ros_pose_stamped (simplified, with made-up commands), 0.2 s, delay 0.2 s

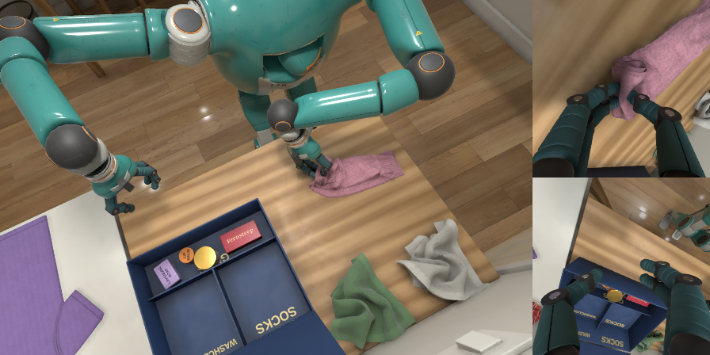R 370 -461 189, -1 1 -100, -58 82 1, 52, tips 0 -35 145, 12 34 147, -12 34 147. L 406 -35 27, 29 27 -92, 65 64 40, 5, tips 0 15 147, 12 -8 147, -12 -6 148. Base. Camera 719 -216 852, -39 5 -92, 34 94 -9
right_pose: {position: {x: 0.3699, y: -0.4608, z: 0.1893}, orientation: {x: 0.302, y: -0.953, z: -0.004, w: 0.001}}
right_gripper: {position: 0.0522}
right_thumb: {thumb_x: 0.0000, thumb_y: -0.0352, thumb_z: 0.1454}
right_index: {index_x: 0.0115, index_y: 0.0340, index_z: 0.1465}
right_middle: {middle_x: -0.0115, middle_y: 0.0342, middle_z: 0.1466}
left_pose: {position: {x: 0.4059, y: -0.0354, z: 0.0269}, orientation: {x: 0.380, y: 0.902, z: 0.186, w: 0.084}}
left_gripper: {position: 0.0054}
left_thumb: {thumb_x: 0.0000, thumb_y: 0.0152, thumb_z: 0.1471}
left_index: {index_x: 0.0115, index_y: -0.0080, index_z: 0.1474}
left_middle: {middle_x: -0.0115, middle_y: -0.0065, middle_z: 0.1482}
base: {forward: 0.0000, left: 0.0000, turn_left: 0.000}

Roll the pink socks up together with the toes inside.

right_pose: {position: {x: 0.3702, y: -0.4605, z: 0.1895}, orientation: {x: 0.302, y: -0.953, z: -0.004, w: 0.002}}
right_thumb: {thumb_x: 0.0000, thumb_y: -0.0349, thumb_z: 0.1453}
right_index: {index_x: 0.0115, index_y: 0.0338, index_z: 0.1465}
right_middle: {middle_x: -0.0115, middle_y: 0.0344, middle_z: 0.1465}
left_pose: {position: {x: 0.4084, y: -0.0332, z: 0.0397}, orientation: {x: 0.373, y: 0.924, z: 0.079, w: 0.038}}
left_gripper: {position: 0.0000}
left_thumb: {thumb_x: 0.0000, thumb_y: 0.0032, thumb_z: 0.1425}
left_index: {index_x: 0.0115, index_y: -0.0009, index_z: 0.1444}
left_middle: {middle_x: -0.0115, middle_y: 0.0030, middle_z: 0.1443}
